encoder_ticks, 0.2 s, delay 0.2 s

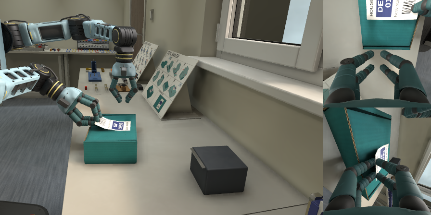R joints 77 29 -96 121 18 -85 92, 506 -16 99, 81 10 -57, 57 7 82, 0, tips 18 -8 129, 19 4 128, -19 4 128, -19 -9 130. L joints 102 24 -103 71 103 -86 58, 561 122 133, 0 -1 -100, -98 -21 0, 12, tips 19 14 131, 19 -14 131, -19 -14 131, -19 14 131. Torso joints 549. Base. Camera 760 -758 397, -6 95 -31, 100 8 6
2925,2374,955,3427,2258,1084,3095,0,18,-8,129,19,4,128,-19,4,128,-19,-9,130,3213,2318,879,2860,3223,1067,2705,12,19,14,131,19,-14,131,-19,-14,131,-19,14,131,549,0,0,2048

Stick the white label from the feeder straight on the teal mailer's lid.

2925,2374,955,3428,2258,1083,3095,0,18,-3,127,20,-5,123,-17,-4,123,-18,-2,128,3161,2111,900,2630,3213,1062,2689,12,19,14,131,19,-14,131,-19,-14,131,-19,14,131,549,0,0,2048
